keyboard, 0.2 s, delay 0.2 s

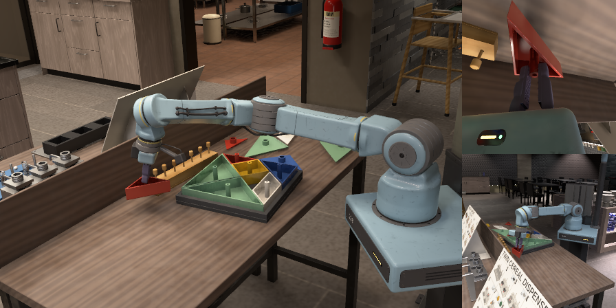R -262 628 1268, -21 98 1, -4 0 -100, 12. Base. Camera 1530, -2 41 91, 100 4 0

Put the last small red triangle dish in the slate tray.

> d53 r11 w12 q7 x12
